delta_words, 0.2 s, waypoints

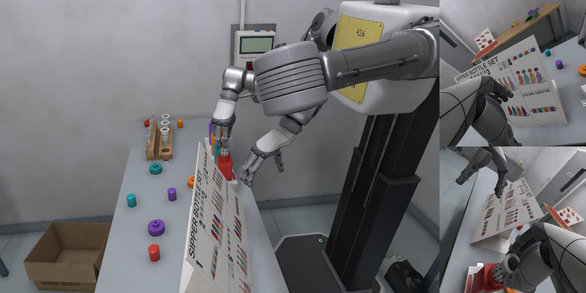R 21 503 879, -4 100 -2, -38 -3 -92, 25, tips 15 28 134, 26 69 135, 7 69 136, -11 47 60. L 130 489 674, 0 100 0, 89 0 46, 104, tips 9 10 133, 25 -112 135, 6 -113 135, -11 -113 131. Base. Camera 696, 0 51 86, 100 -1 0

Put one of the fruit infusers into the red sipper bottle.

R down 27 tipaway 0 close 15t500515496i499493498m500493497r500500500 L right 0t500500500m500500500r500500500 B500500500
